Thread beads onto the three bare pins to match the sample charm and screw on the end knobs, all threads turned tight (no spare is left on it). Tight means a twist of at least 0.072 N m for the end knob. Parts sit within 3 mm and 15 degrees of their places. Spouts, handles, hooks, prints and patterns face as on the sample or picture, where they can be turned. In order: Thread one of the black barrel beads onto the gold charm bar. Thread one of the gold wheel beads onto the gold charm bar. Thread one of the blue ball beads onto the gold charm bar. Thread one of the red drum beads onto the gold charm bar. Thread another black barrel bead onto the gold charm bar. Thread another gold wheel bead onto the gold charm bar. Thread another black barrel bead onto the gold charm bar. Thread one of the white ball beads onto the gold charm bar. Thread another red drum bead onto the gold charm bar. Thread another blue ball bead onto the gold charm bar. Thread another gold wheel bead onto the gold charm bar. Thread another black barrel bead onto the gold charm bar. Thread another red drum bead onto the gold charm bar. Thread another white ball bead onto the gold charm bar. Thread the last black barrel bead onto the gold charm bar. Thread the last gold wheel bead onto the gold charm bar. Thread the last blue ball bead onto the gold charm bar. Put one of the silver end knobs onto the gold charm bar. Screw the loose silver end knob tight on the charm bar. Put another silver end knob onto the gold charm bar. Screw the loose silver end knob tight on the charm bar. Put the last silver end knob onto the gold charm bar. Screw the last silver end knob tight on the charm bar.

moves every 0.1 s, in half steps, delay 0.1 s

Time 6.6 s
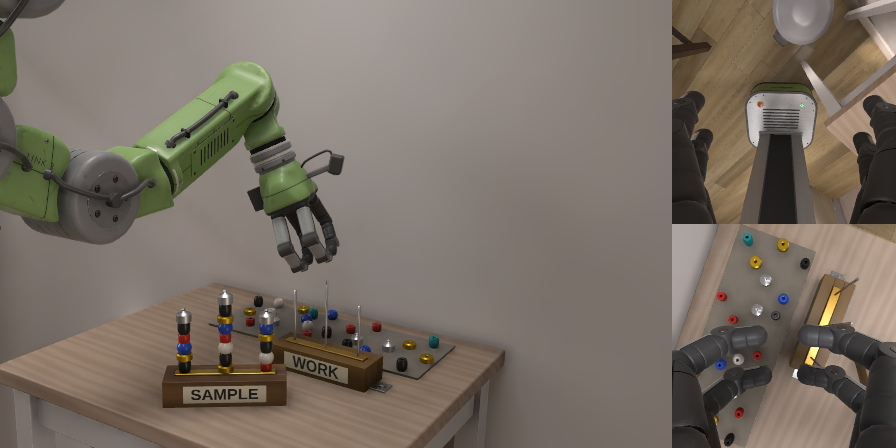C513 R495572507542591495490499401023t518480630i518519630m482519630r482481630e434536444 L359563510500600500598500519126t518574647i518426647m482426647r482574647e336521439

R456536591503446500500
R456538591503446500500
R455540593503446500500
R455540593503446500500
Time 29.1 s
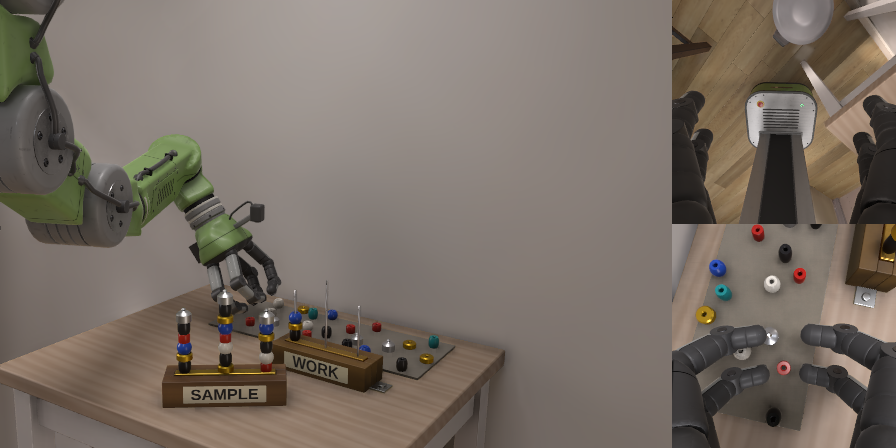C513 R473594527554582483471499404025t518480631i518520630m482520630r482480630e428542461 L359563510500600500598500519126t518574647i518426647m482426647r482574647e336521439

hold
R503504497
R504508499
R504510499
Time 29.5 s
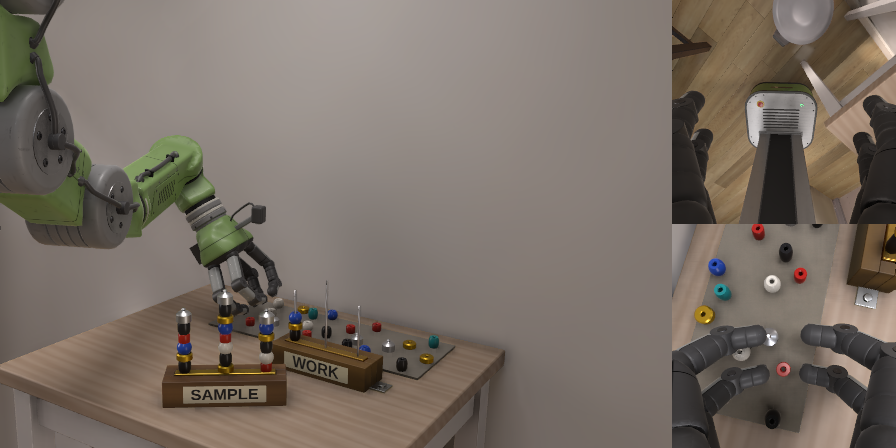C513 R474595527554583483471499404025t518480631i518520630m482520630r482480630e428542461 L359563510500600500598500519126t518574647i518426647m482426647r482574647e336521439

R501512499
R499518499
R497518497t500503500i500497500m500497500r500502500
R497514497503500500500t500505500i500495500m500495500r500505500
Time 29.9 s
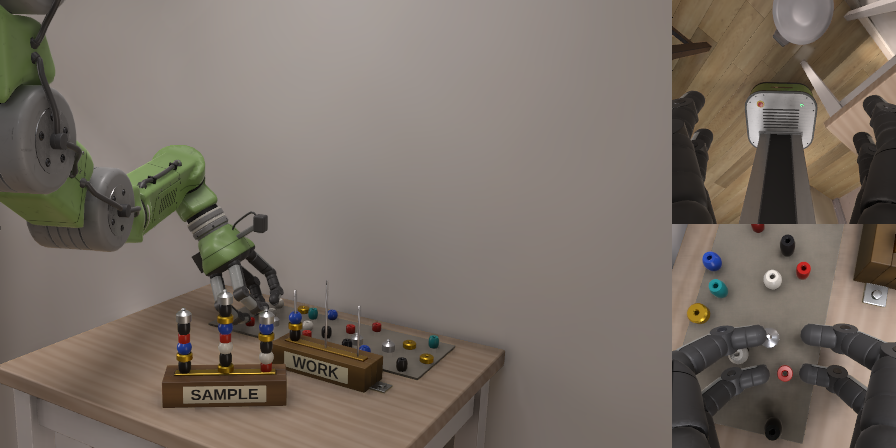C513 R474599527554583483471499404024t518480631i518520630m482520630r482480630e429543461 L359563510500600500598500519126t518574647i518426647m482426647r482574647e336521439

R499508499
R500502497t500504500i500495500m500495500r500505500
Ri500495500m500495500r500505500
R499498499t500503500i500495500m500495500r500505500
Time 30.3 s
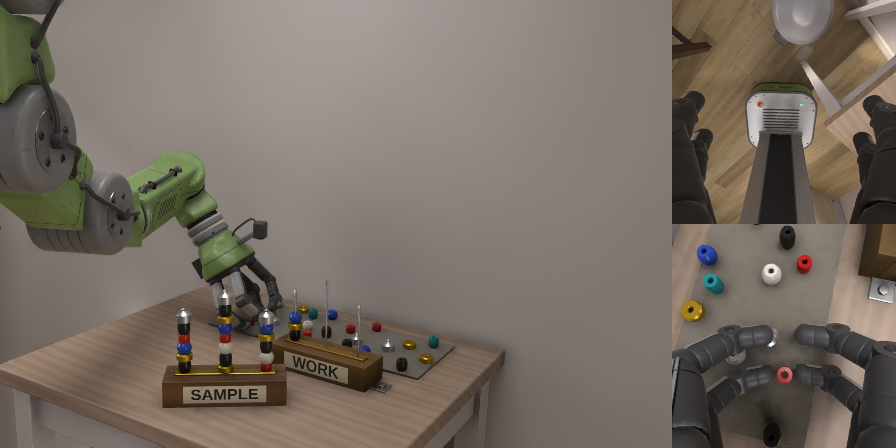C513 R474601527554583484471500404013t518485631i518515630m482515630r482485630e429544461 L359563510500600500598500519126t518574647i518426647m482426647r482574647e336521439

Rt500503500i500495500m500495500r500505500
Rt500504500i500495500m500501500r500499500
Rt500504499i500495500m500501499
Rt500504499i500495500r500499499
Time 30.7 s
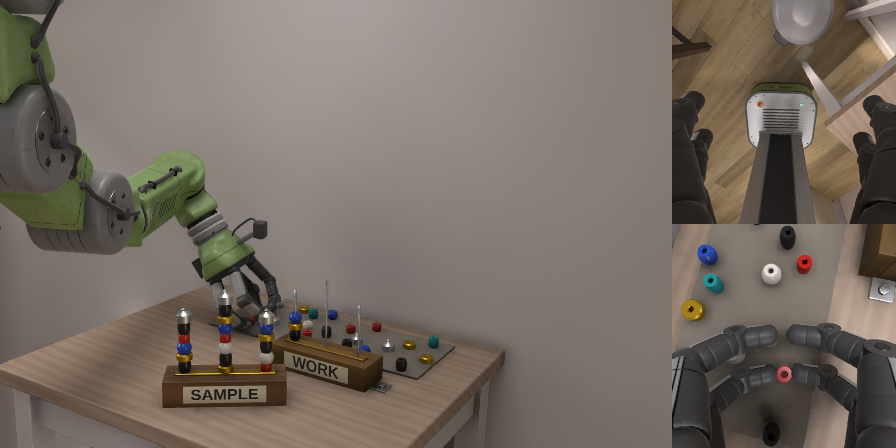C513 R474601527554583484471500404004t518489631i518509631m482513631r482486631e429544461 L359563510500600500598500519126t518574647i518426647m482426647r482574647e336521439

Rt500504500i500496500
R500490494t500503500
R504468487500502500500t500504500
R512444473500506500500t500500499i500497498m500497499r500503499
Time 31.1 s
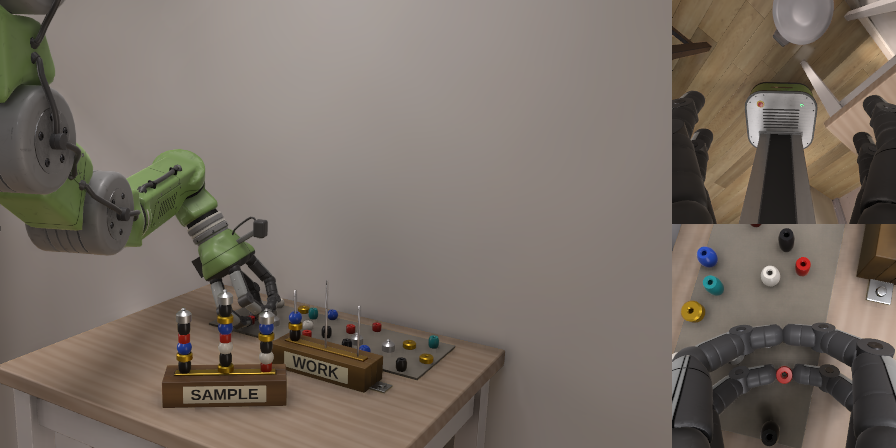C513 R474599527554583484471500404000t518493631i518506631m482514630r482485631e429544461 L359563510500600500598500519126t518574647i518426647m482426647r482574647e336521439

R529430444499512499500t500500498i500496497
R543424422499516499500t500501498i500495497m500496498r500504498
R547424412500518500500m500497499r500504499
R548430410500518500500m500497499
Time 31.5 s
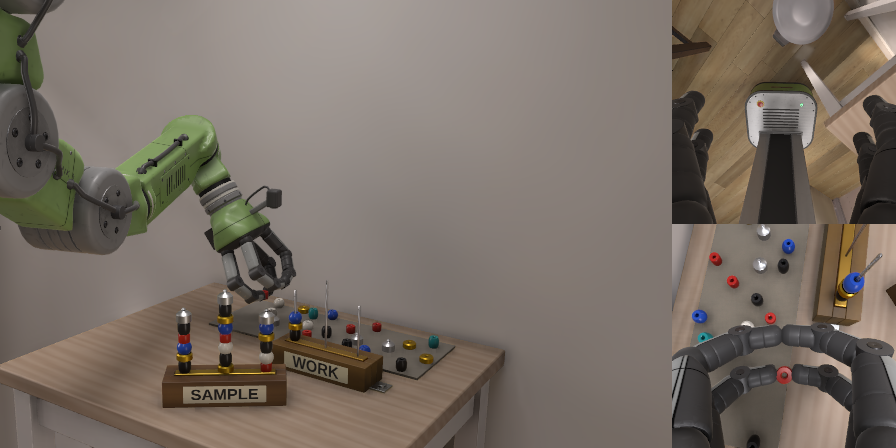C513 R482584514552583480463501407000t518492630i518505630m482513630r482487630e430542454 L359563510500600500598500519126t518574647i518426647m482426647r482574647e336521439

R547440415497518500500
R541452423496518499500
R530472440497514497500
R521488459499510499500
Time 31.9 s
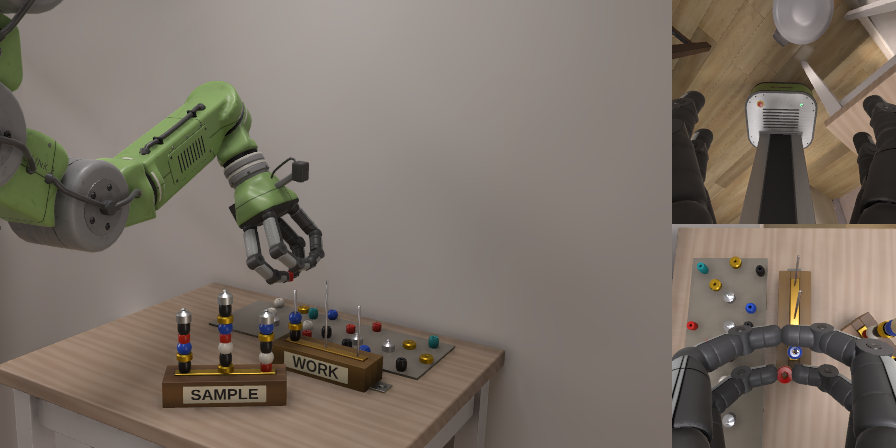C513 R491572497549583473452500413000t518492630i518505630m482513630r482487631e431538445 L359563510500600500598500519126t518574647i518426647m482426647r482574647e336521439

R510494479
hold
hold
Rt500501499
R500502497i500497498
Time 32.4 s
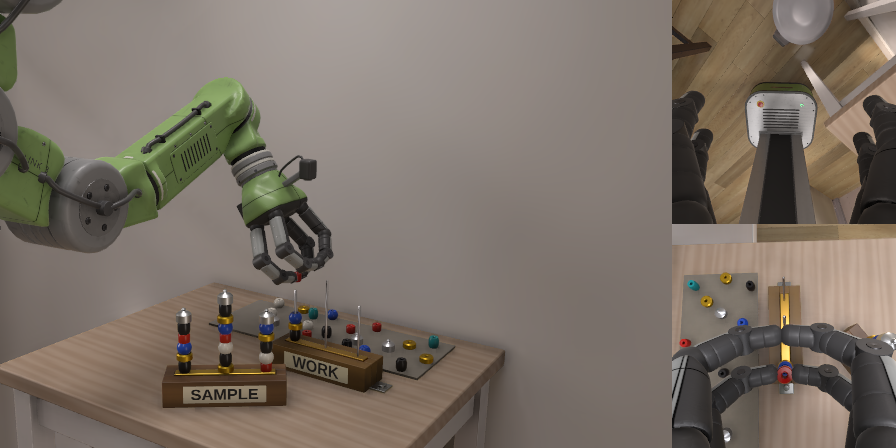C513 R493572493548583471449500414000t518492630i518505630m482513630r482487631e431538443 L359563510500600500598500519126t518574647i518426647m482426647r482574647e336521439

R499508496
R497514497
R499514499
R499510499
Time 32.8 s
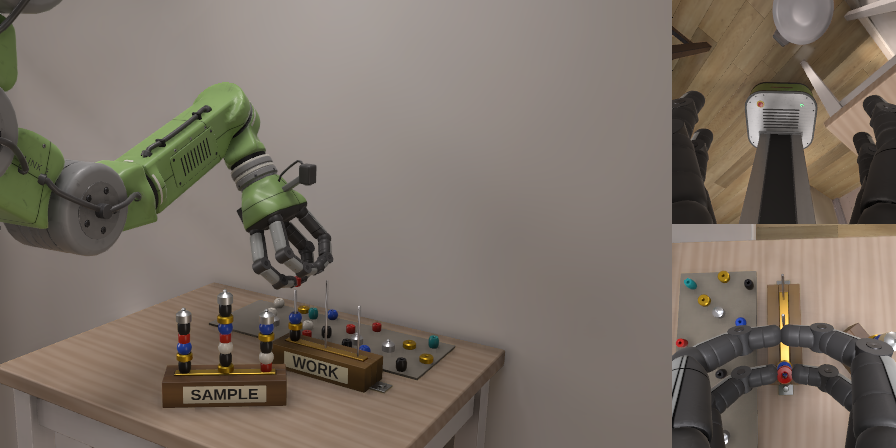C513 R493574493548583471449500414000t518492630i518505630m482513630r482487631e431539442 L359563510500600500598500519126t518574647i518426647m482426647r482574647e336521439

R499510499500500500500
R499514499
R499524496i500498499
R499528496
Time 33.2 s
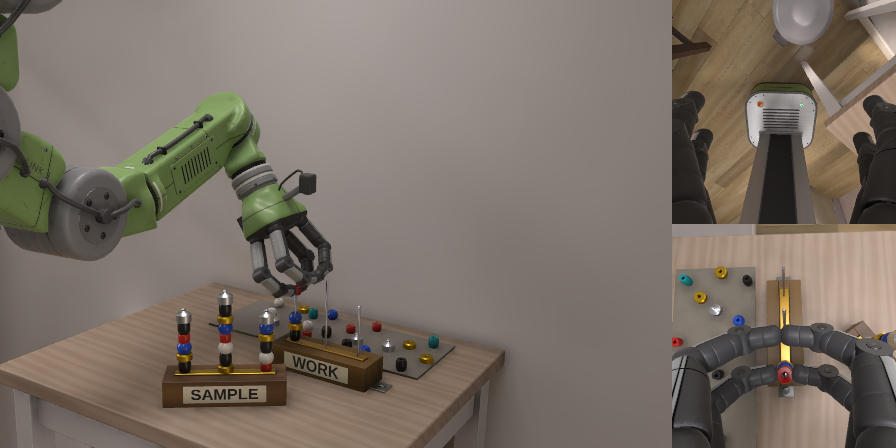C513 R493577493548583471449500414000t518492630i518505630m482513630r482487631e431540442 L359563510500600500598500519126t518574647i518426647m482426647r482574647e336521439

R497524497t500497500i500504500m500500499r500500499
R499516499t500491501i500511501m500504500r500496500
Rt500489501i500514500m500506500r500494500
Rr500494500
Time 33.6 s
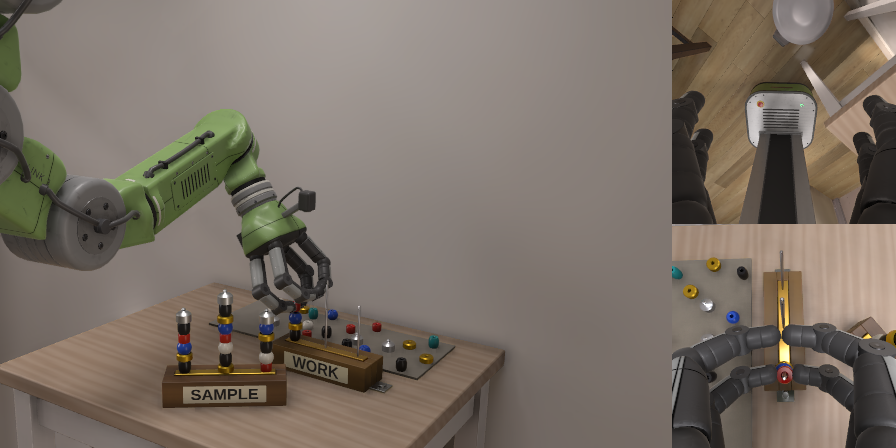C513 R493582493548583471449500414004t518489630i518508630m482514630r482486630e431542442 L359563510500600500598500519126t518574647i518426647m482426647r482574647e336521439

Rt500496500r500497500
hold
R499492499
R499470499t500501500
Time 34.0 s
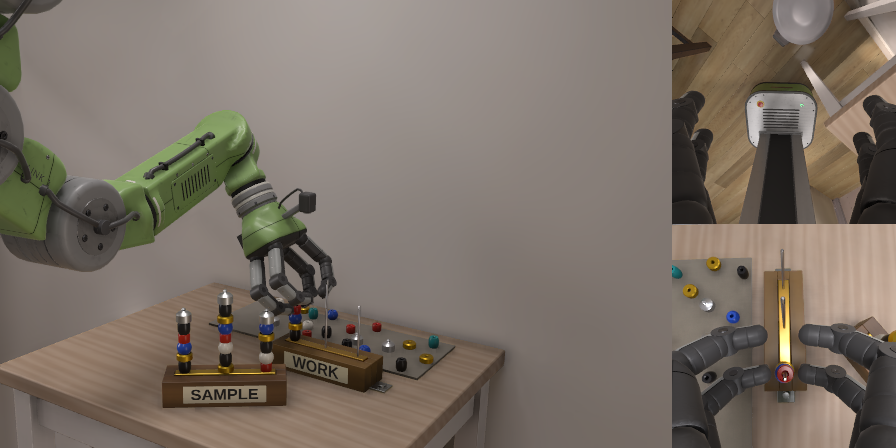C513 R493583493548583471449500414023t518480631i518519630m482519630r482481631e431543442 L359563510500600500598500519126t518574647i518426647m482426647r482574647e336521439

R504446501500494503500t500501500
R519430510504476510500
R533432518507458515500
R543454525507448521500
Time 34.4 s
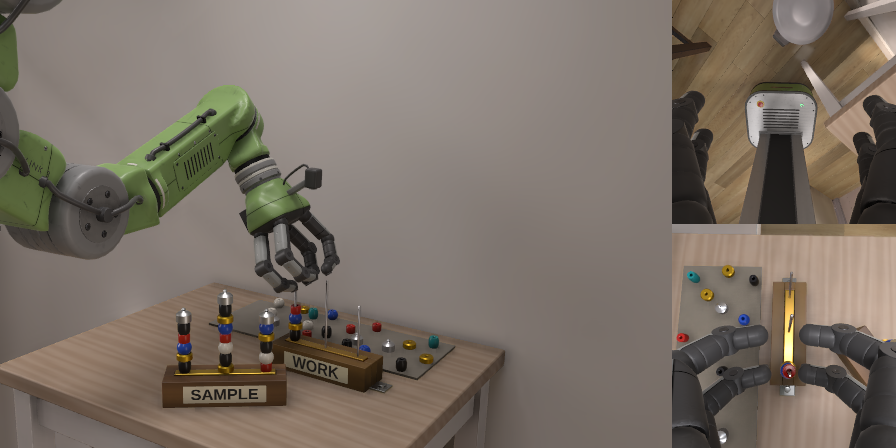C513 R495573494548585476456499410022t518481631i518519630m482519630r482481631e432539442 L359563510500600500598500519126t518574647i518426647m482426647r482574647e336521439

R546484531506444523500
R546516533503442523500
R544542532503442523500
R537568528502448521500
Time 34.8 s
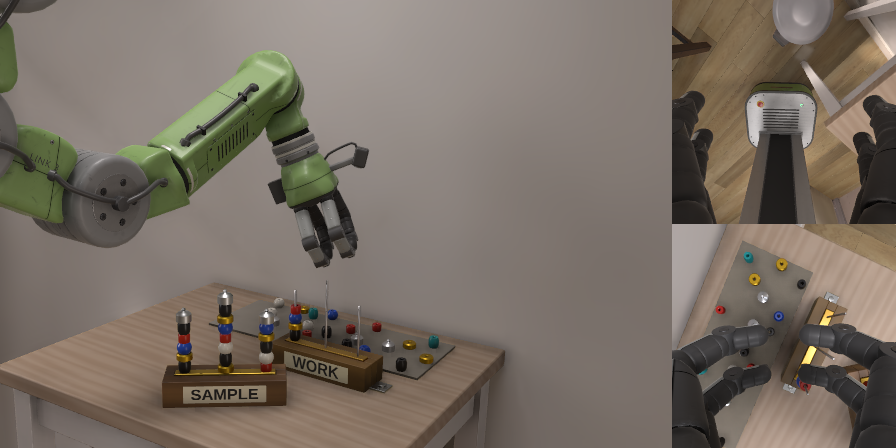C513 R505569502538593497497499400022t518481631i518519630m482519630r482481631e438536445 L359563510500600500598500519126t518574647i518426647m482426647r482574647e336521439

R529586522499458516500
R516590513499474510500
R506582506500486506500
R501564501501494501500
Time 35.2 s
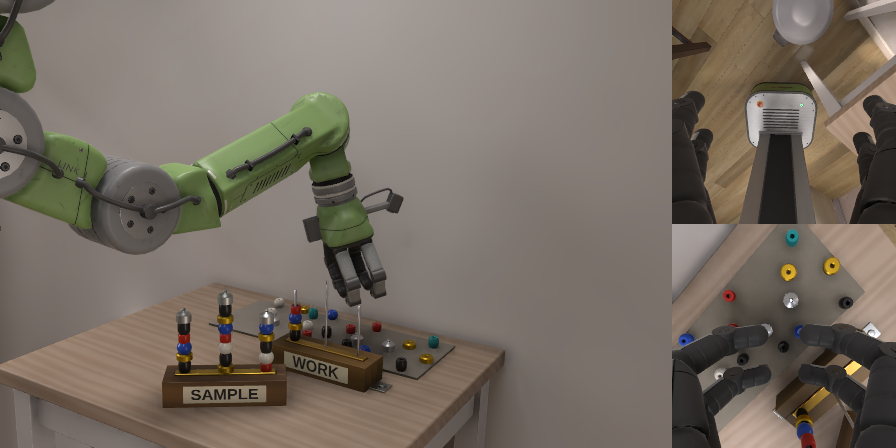C513 R511586507524597506528499404022t518481631i518519630m482519630r482481631e444539448 L359563510500600500598500519126t518574647i518426647m482426647r482574647e336521439

R499542499
R497520497
hold
R497500497500498500500
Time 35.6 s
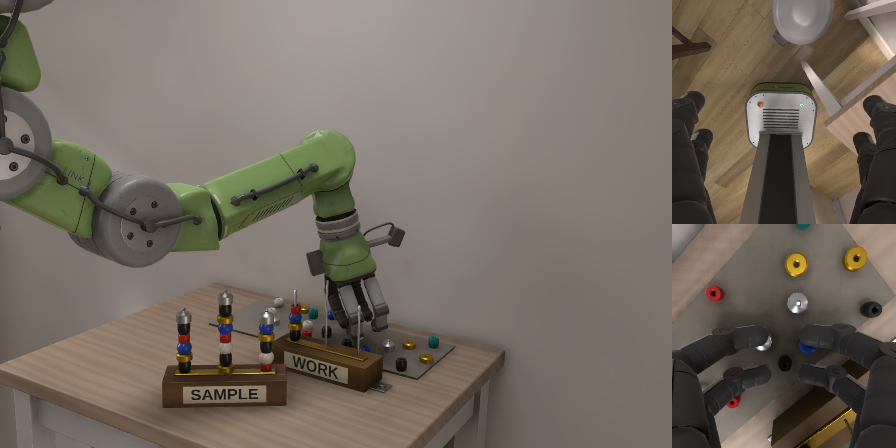C513 R512596508523597507530500405022t518481631i518519630m482519630r482481631e444542447 L359563510500600500598500519126t518574647i518426647m482426647r482574647e336521439

hold
hold
R497506497
R497516497
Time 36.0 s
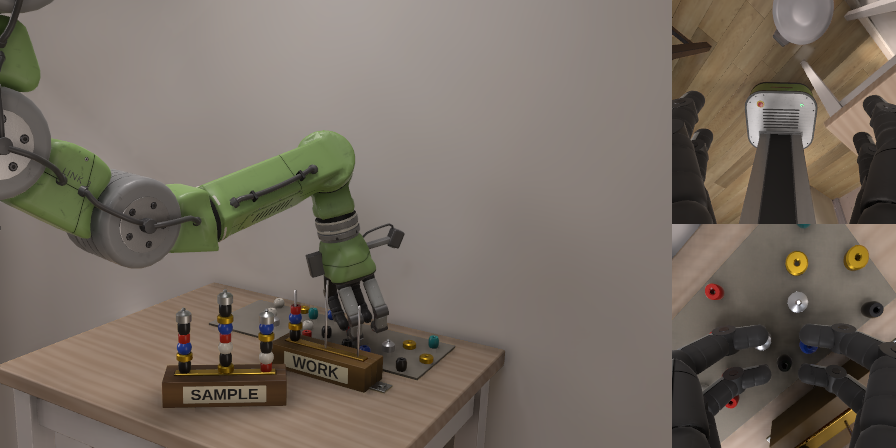C513 R512596508523597507531500405022t518481631i518519630m482519630r482481631e444542447 L359563510500600500598500519126t518574647i518426647m482426647r482574647e336521439

R497520497
R499520499t500503500i500498500m500497500r500503500
R499514499t500505500i500495500m500495500r500505500
R497508497r500505500
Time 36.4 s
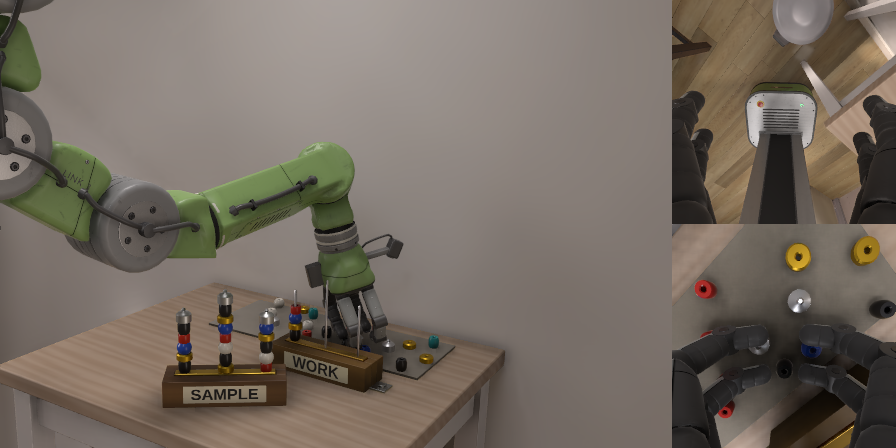C513 R511601508523597507531500405021t518482631i518519630m482519630r482482631e444544447 L359563510500600500598500519126t518574647i518426647m482426647r482574647e336521439

R497504497t500504500i500495500m500495500r500505500
Rt500503500i500495500m500495500r500505500
R500498497t500503500i500495500m500501500r500499500
Rt500503500i500495501m500501500r500499500
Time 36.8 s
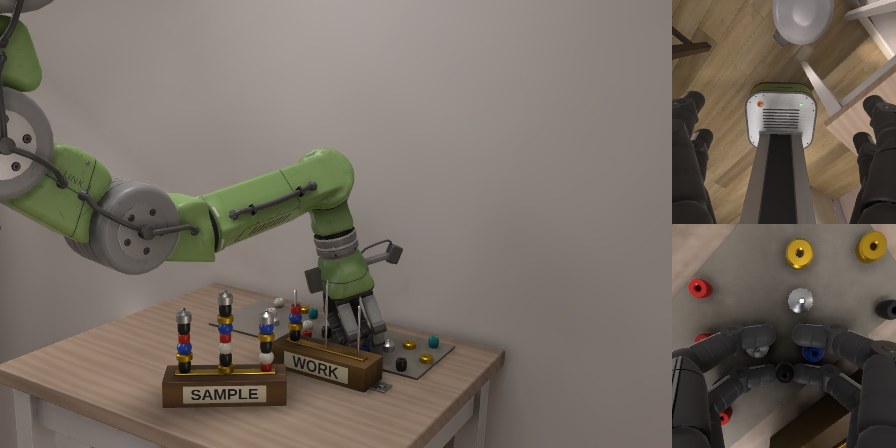C513 R511602508523597507531500405010t518487631i518513630m482514631r482486631e444544447 L359563510500600500598500519126t518574647i518426647m482426647r482574647e336521439

Rt500504499i500495500
R499498499t500504500i500495500
Rt500504500i500495500
Rt500503500
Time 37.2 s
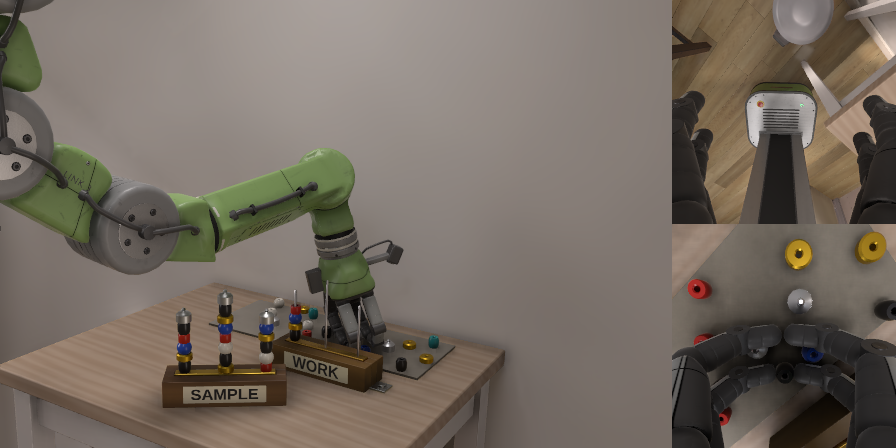C513 R512602508523597507531500405000t518492630i518507631m482515631r482485631e444544447 L359563510500600500598500519126t518574647i518426647m482426647r482574647e336521439

R499494499t500499499i500499499m500498499r500502499
R499470499t500500498i500497497m500496498r500504498
R497442497
R493416493500506500500t500503499i500496498m500495498r500505498
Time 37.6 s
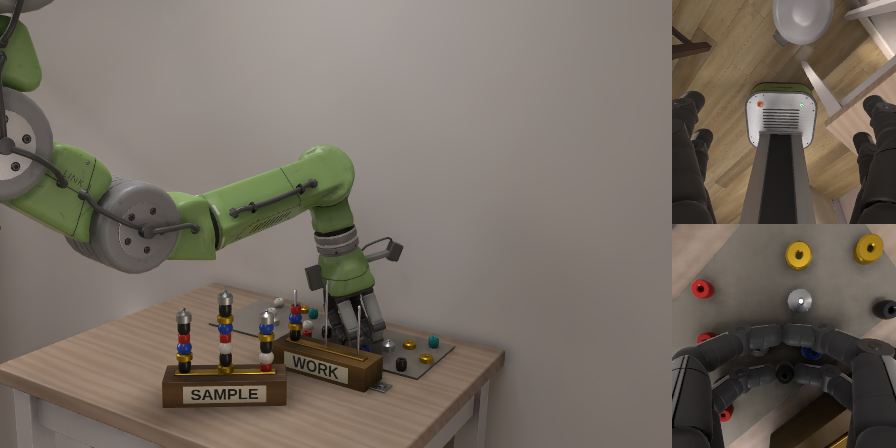C513 R511600508523597507531500405000t518492630i518506631m482514631r482486631e444543447 L359563510500600500598500519126t518574647i518426647m482426647r482574647e336521439

R489396489500516500500t500502500i500497499m500497499r500503499
R476392479500532500500
R464402471500548500500t500501499
R454430464499562501500
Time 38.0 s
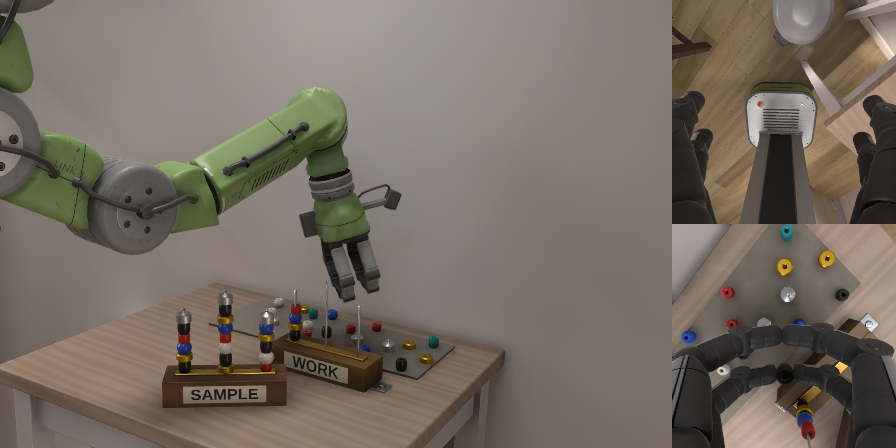C513 R509579505525597505519500402000t518492630i518505630m482514630r482487630e443538447 L359563510500600500598500519126t518574647i518426647m482426647r482574647e336521439

R449458461499568501500
R450486462499566501500
R454506467499560501500
R464518474499546501500
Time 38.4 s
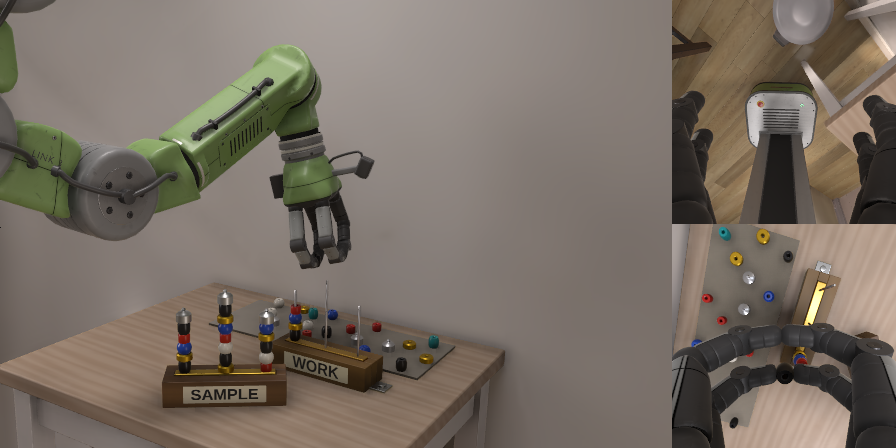C513 R498569497524597494472501404000t518492630i518505630m482514630r482487630e438535444 L359563510500600500598500519126t518574647i518426647m482426647r482574647e336521439

R474524481499530501500
R487516487499516501500
hold
hold
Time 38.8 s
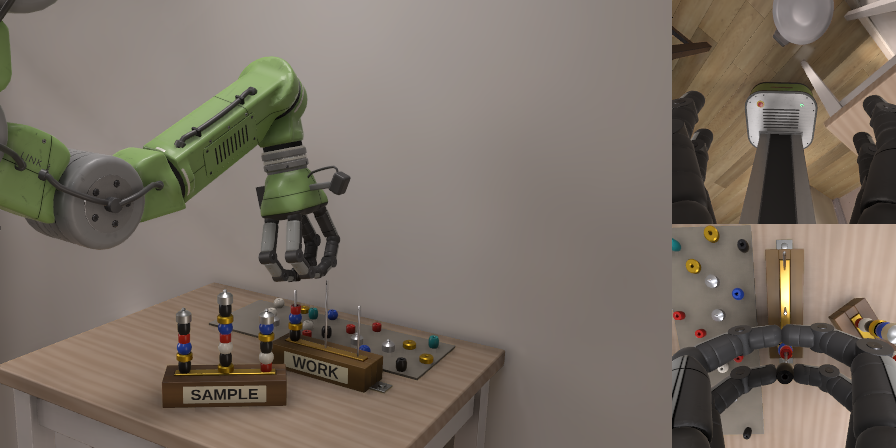C513 R493573493521597488449500414000t518492630i518505630m482514630r482487630e436536442 L359563510500600500598500519126t518574647i518426647m482426647r482574647e336521439

hold
R499506499
R497514497
R497514497
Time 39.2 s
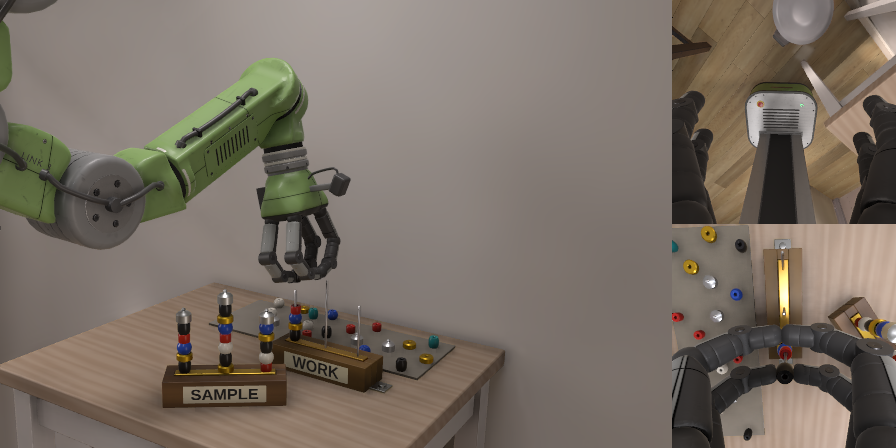C513 R493574493521597487448500414000t518492630i518505630m482514630r482487630e436537442 L359563510500600500598500519126t518574647i518426647m482426647r482574647e336521439

R500512497
R500510497
R499512499
R499514499
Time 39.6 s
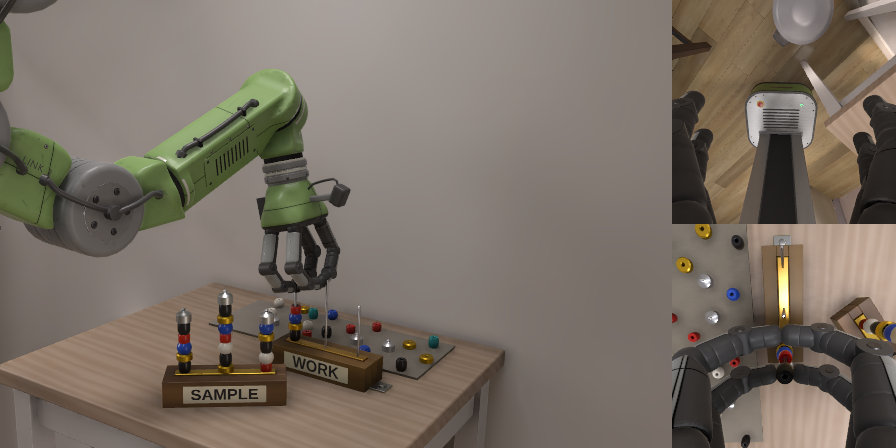C513 R493577493521597487449500414000t518492630i518505630m482514630r482487630e435538442 L359563510500600500598500519126t518574647i518426647m482426647r482574647e336521439

R499514499
R497514497t500498500i500502499m500500499r500500499
R497510497t500491501i500511500m500505500r500495500
Rt500486501i500516500m500508500r500491500
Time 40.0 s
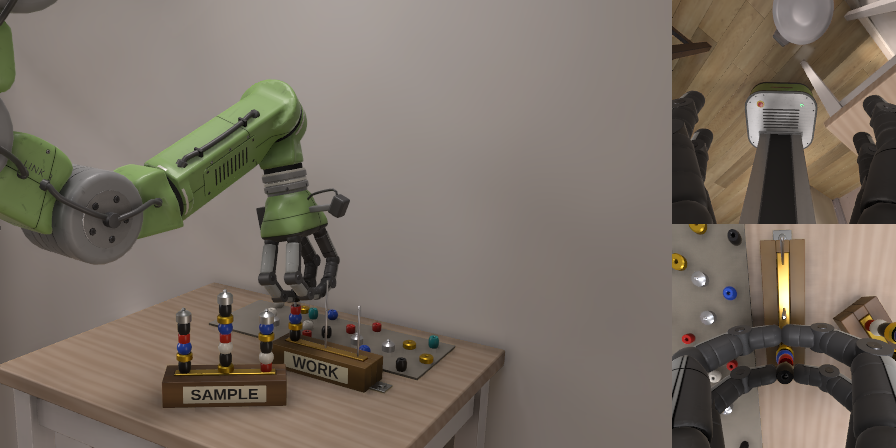C513 R493581493521597487449500414000t518492630i518505630m482514630r482486630e435540441 L359563510500600500598500519126t518574647i518426647m482426647r482574647e336521439

Ri500515501m500508501
Rm500505500
Rm500502500
hold
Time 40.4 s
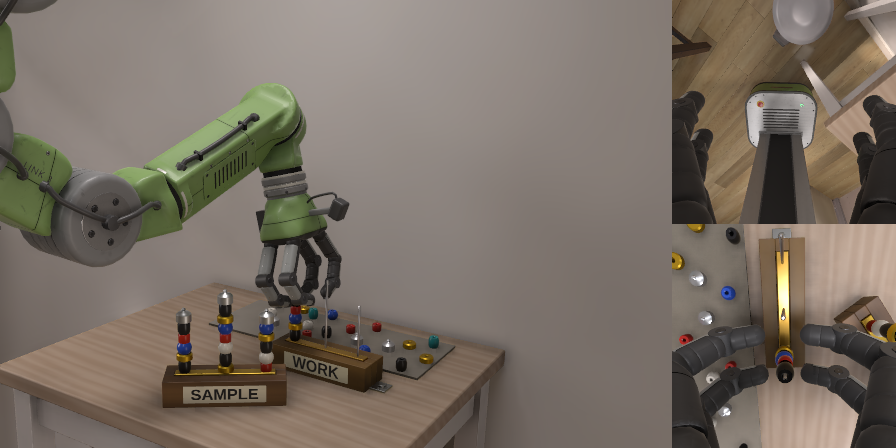C513 R493581493521597487449500414027t518478631i518521631m482522631r482478630e435541441 L359563510500600500598500519126t518574647i518426647m482426647r482574647e336521439

R500494497
R500474497
R504450501499500499500
R527438510496498493500
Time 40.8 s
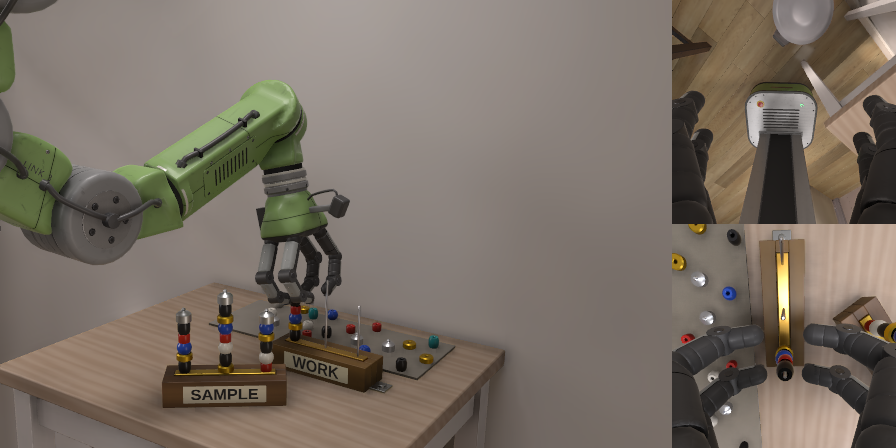C513 R493579493521597487449500414029t518478631i518522631m482522631r482478630e435540441 L359563510500600500598500519126t518574647i518426647m482426647r482574647e336521439

R554440519493496487500
R575468526491494483500
R588500533490492482500e539488546 Le500502500
R591526533490494479500e536498543
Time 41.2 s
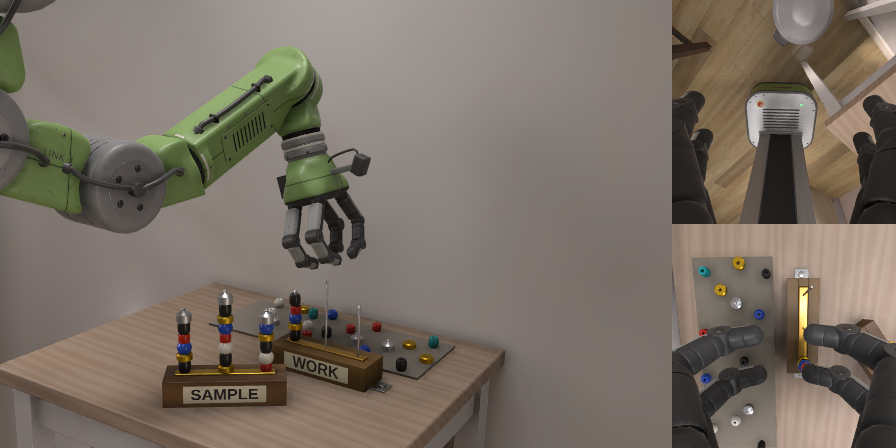C513 R504568497529594483451500413029t518478631i518522631m482522631r482478630e441533449 L359563510500600500598500519126t518574647i518426647m482426647r482574647e336521439

R585542530491494477500t500500499
R577554527493492479500
R570562526494494483500
R555570520496494485500
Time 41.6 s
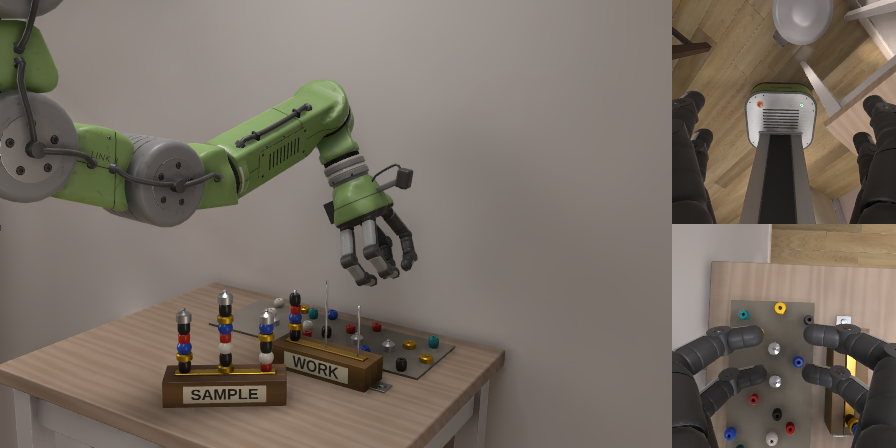C513 R524577504543587477455499411029t518478630i518522631m482522631r482478630e449534458 L359563510500600500598500519126t518574647i518426647m482426647r482574647e336521439

R541568515498494487500
R524558507500496492500
R510544501
R501526499
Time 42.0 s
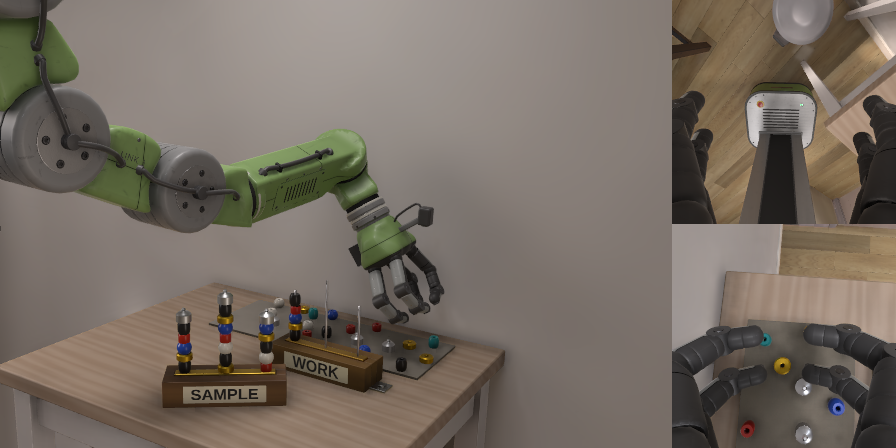C513 R534591508550583475457499410029t518478630i518522631m482522631r482478630e454537463 L359563510500600500598500519126t518574647i518426647m482426647r482574647e336521439

hold
hold
R497512497
R499524499
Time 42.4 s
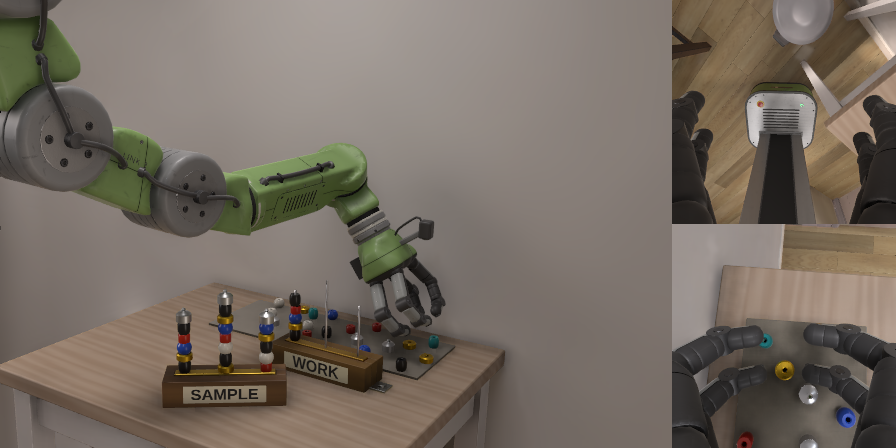C513 R534594508551583476458499409029t518478630i518522631m482522631r482478630e454538463 L359563510500600500598500519126t518574647i518426647m482426647r482574647e336521439

R499526499
R499520499t500503500i500497500m500497500r500503500
R497514497t500505500i500495500m500495500r500505500
R497508497i500495500m500495500
